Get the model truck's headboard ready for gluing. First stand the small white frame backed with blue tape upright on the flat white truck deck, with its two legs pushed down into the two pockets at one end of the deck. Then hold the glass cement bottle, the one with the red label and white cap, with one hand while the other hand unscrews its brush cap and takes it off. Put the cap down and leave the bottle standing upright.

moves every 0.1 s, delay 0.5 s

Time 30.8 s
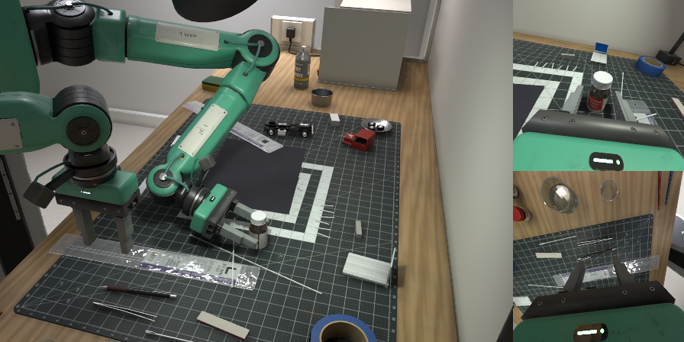C532 R445622382500600500404500527054e356560354 L506650420589531467465500406052e502587506

L499499500500500500492
hold
hold
hold
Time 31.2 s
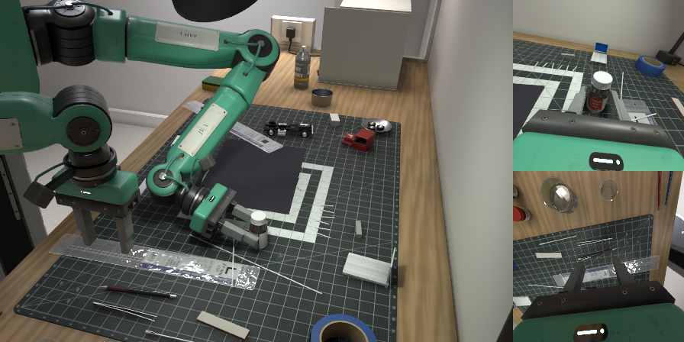C532 R445622382500600500404500527054e356560354 L506650420589531467465500406036e502587506

hold
R499499501500513500500 L499496501
R499499501500526499500 L498493500
R499499500500539499500 L496489498
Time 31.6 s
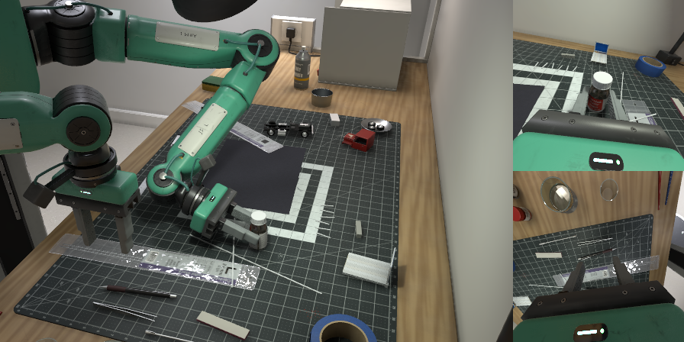C532 R445622382500600500404500527054e356560354 L506650420589531467465500406035e502587506

R498499500501548500500 L491487495500502499500
R498499500501554500500 L483486490500504499500
R498499501500555500500e502492503 L475488484499505500500
R499499501500554500500 L468490479499506500500
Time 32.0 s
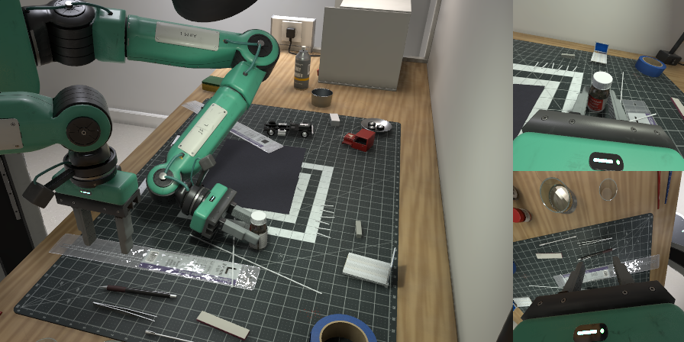C532 R446622382500600500410500544054e356559354 L506649420589531467465500406035e502587507

R499498500500554499500 L463492475500508500500e500507468
R499499500500555499500 L460493473500509500500e500506465
R498499500500555500500 L460494473500508500500
R499499501500554500500 L460496474500508499500
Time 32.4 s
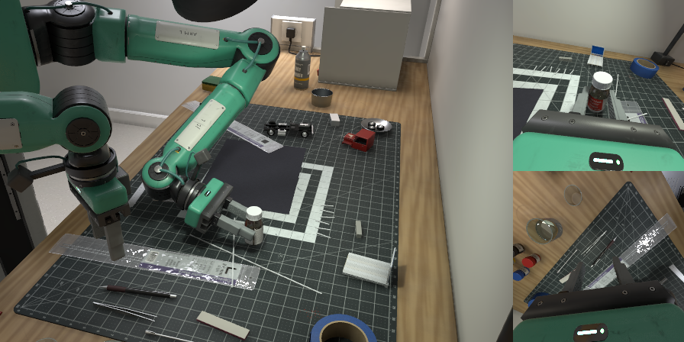C532 R445622382500600500463500593054e356557354 L500644416587531463461500408035e502587504

R499498501500554500500 L460497474500508499500
R498499501501554500500 L460497474500509500500
R498499500501554499500 L460498474500509500500
R499499500500555499500 L460498474500508500500e490508462
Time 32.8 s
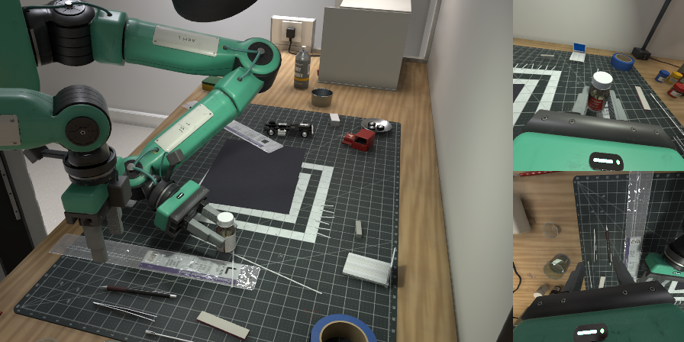C532 R445622382500600500531500595054e357554355 L486642407583531454452500412035e502590490

R499499500500553500500 L460500474500508500500e488509462
R499499501500544500500 L462501475500508500500e487508465
R499499501500533500500 L466501478500508500500e487507470
R499498501500518500500 L473500483500506500500
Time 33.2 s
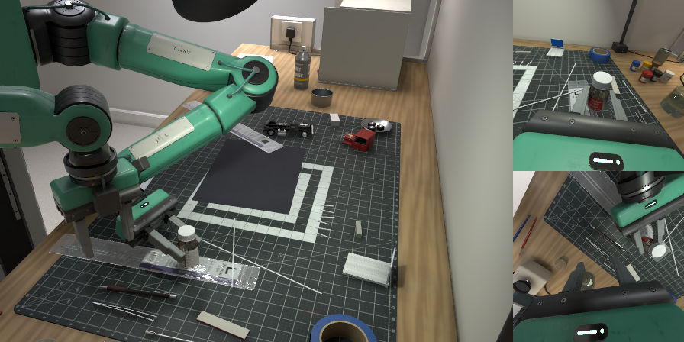C532 R445622382500600500593500536054e357551356 L468641394576531443440500420035e499596475

R498499501500507500500 L480500488500504500500
L489499494
hold
hold
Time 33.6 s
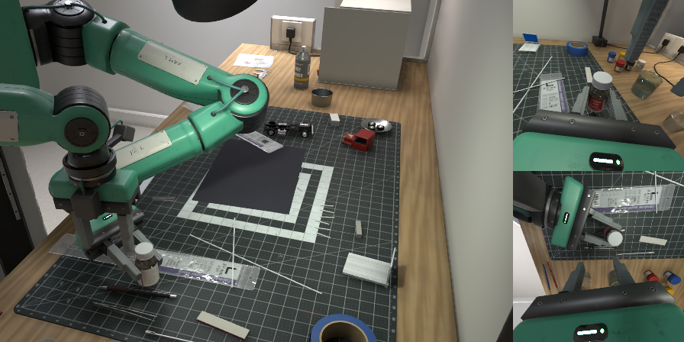C532 R446622382500600500596500473054e357548357 L453642383569531435432500427035e494599460

hold
hold
R499502500
R500507500500500500497
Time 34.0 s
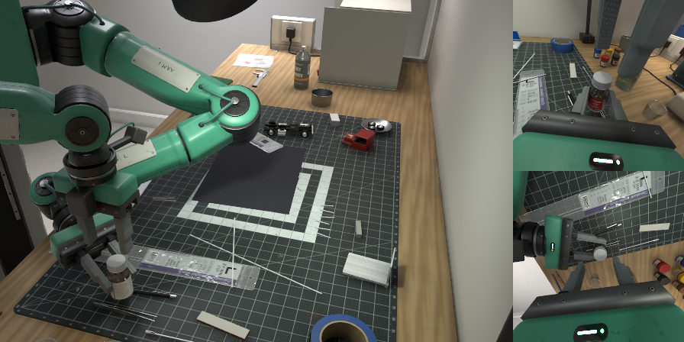C532 R445622382500600500594500467054e357547357 L447642380567531433429500430035e492600455

R501512500 L499499500
R501515500
R500515500
R499514500
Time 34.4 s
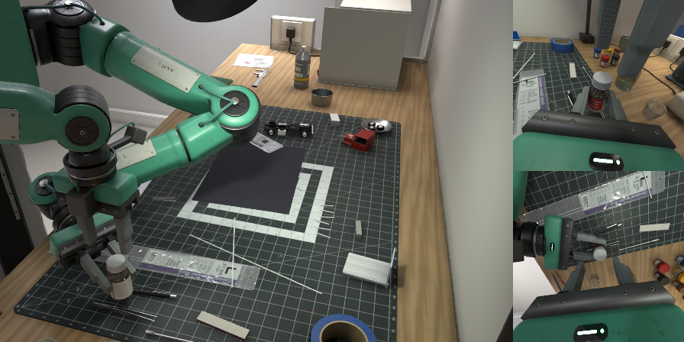C532 R445622382500600500594500467054e357548357 L447642380567531433429500430035e492600455

R499511500
R499507500
hold
R499500501
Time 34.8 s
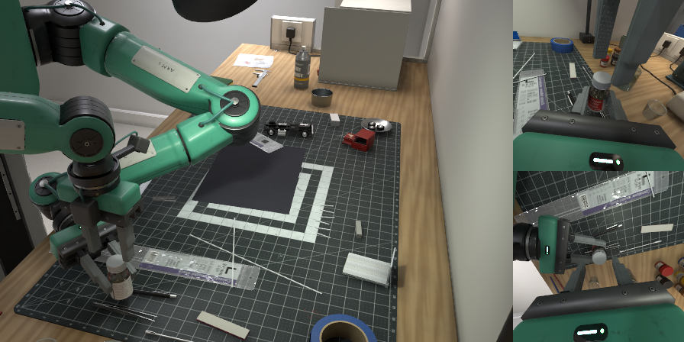C532 R446628382500600500594500467051e359551357 L448642380567531433429500430035e492600455

hold
hold
hold
R499500501501500499493
